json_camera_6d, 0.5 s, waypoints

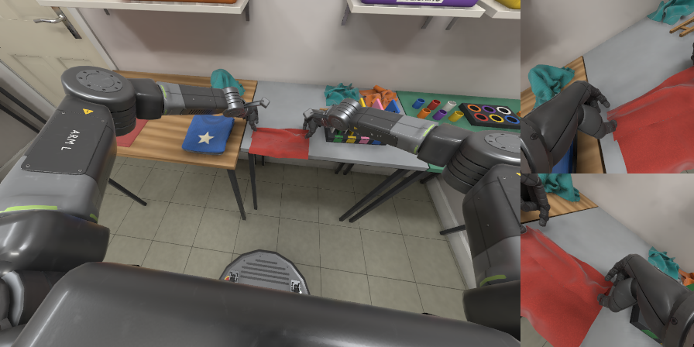R 191 -175 726, -19 46 87, -7 -89 46, 17, tips 15 24 124, 15 69 125, 6 43 74, -10 41 65, -21 39 60. L -19 -209 744, 22 51 83, -14 86 -49, 17, tips 15 -25 124, 15 -70 125, 6 -44 72, -10 -40 66, -22 -40 59. Base. Head 8 54. Camera 556, -1 -53 -85
{"right": {"position": [0.191, -0.175, 0.726], "rotation": [-0.980, -0.026, -0.198, -0.069, -0.885, 0.460], "gripper": 0.017, "thumb": [0.015, 0.024, 0.124], "index": [0.015, 0.069, 0.125], "middle": [0.006, 0.043, 0.074], "ring": [-0.010, 0.041, 0.065], "little": [-0.021, 0.039, 0.060]}, "left": {"position": [-0.019, -0.209, 0.744], "rotation": [0.966, 0.006, -0.259, -0.138, 0.860, -0.491], "gripper": 0.017, "thumb": [0.015, -0.025, 0.124], "index": [0.015, -0.070, 0.125], "middle": [0.006, -0.044, 0.072], "ring": [-0.010, -0.040, 0.066], "little": [-0.022, -0.040, 0.059]}, "base": [0.000, 0.000, 0.000], "head": [0.139, 0.943]}

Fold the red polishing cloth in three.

{"right": {"position": [0.193, -0.188, 0.691], "rotation": [-0.981, -0.032, -0.194, -0.060, -0.889, 0.453], "gripper": 0.016, "thumb": [0.015, 0.024, 0.124], "index": [0.015, 0.069, 0.125], "middle": [0.006, 0.043, 0.074], "ring": [-0.010, 0.040, 0.066], "little": [-0.021, 0.039, 0.060]}, "left": {"position": [-0.025, -0.200, 0.692], "rotation": [0.962, 0.024, -0.274, -0.134, 0.911, -0.389], "gripper": 0.017, "thumb": [0.015, -0.024, 0.124], "index": [0.015, -0.069, 0.125], "middle": [0.006, -0.044, 0.074], "ring": [-0.010, -0.040, 0.065], "little": [-0.021, -0.039, 0.060]}, "base": [0.000, 0.000, 0.000], "head": [0.139, 0.942]}
